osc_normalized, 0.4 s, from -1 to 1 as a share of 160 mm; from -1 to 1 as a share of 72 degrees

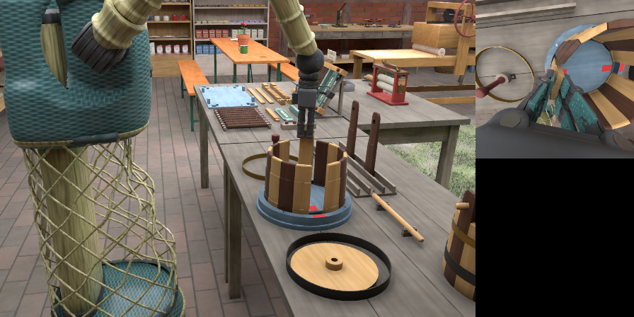R 703 -241 217, 0 0 -100, -31 -95 0, 13. Base. Camera 329 -1619 666, 10 93 -36, 99 -11 1

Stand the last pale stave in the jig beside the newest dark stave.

[0.029, -0.007, -0.024, 0.000, 0.000, 0.000, 1.00, 0.000, 0.000, 0.000]
